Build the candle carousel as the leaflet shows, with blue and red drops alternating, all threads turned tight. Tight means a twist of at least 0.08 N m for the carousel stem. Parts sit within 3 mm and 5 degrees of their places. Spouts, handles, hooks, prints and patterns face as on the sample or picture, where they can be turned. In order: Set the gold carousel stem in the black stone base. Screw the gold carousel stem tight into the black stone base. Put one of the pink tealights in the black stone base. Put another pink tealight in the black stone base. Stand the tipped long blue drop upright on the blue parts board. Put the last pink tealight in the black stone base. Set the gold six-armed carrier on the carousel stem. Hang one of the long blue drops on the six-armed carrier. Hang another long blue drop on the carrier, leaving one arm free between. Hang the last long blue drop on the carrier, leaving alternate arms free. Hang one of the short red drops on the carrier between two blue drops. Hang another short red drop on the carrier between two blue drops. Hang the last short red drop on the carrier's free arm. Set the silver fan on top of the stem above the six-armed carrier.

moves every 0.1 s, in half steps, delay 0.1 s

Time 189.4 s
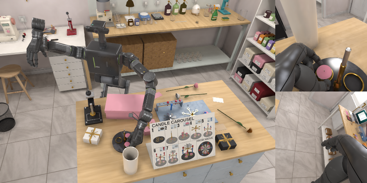C541 R348678527500600500479500402096t515488623i521606624m504606625r487607622l472604602e321686595 L491783441445583494494503600022t515480624i515428625m506456565r490457558l478458552e529728544

L498484501t500506500i500493500m500500502r500501501l500501501
L500470504t500509500i500492500m500501505r500502503l500502504
L509456513500496500500t500505500m500500506r500501503l500501503
L522452525500494500500m500500506l500500503
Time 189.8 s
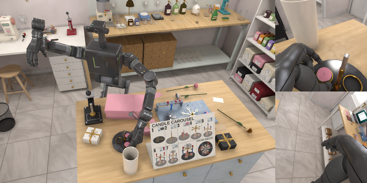C541 R348678527500600500479500402096t515488623i521606624m504606625r487607622l472604602e321686595 L491780442445583494493503600033t515487624i515421626m506457568r490459559l478460554e529726544

L547450543500488500500m500500505r500500502l500500503
L569458563500482500500i500499500r500500502l500500502
L580466575500478500500e586480582
L581476577501480502500r500500502l501500501e582508588
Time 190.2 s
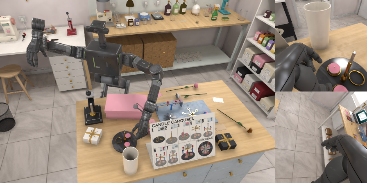C541 R348678527500600500479500402096t515488623i521606624m504606625r487607622l472604602e321686595 L502771451446583488483503598034t515487624i515419625m506457574r490459562l478460557e541718554

L581482577501480502500r500500502e574522590
L583486576502478499500r500500502e565528590
L583486576502478499500r500500502l500500501
L583486576500478500500l500501501
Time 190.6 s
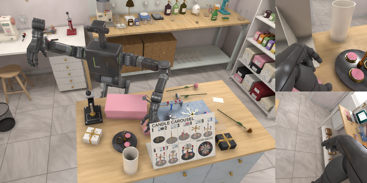C541 R348678527500600500479500402096t515488623i521606624m504606625r487607622l472604602e321686595 L520768466448583480467502595034t515487624i515419625m506457574r490459564l479460558e557721573

L582492579501478502500r500501501
L582492579501478502500r500501501
L581494577502478499500
L583494576502478499500
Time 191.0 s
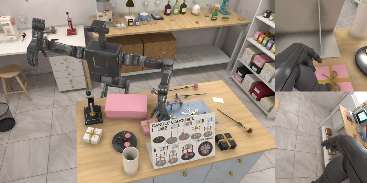C541 R348678527500600500479500402096t515488623i521606624m504606625r487607622l472604602e321686595 L538766482451582472452502588034t515487624i515419625m506457574r490460566l478461559e566729592

L583496576501478502500e508550579
L584498571501478502500e502548573
L591500554502478499500e498536553
L600498536502480499500e498520535
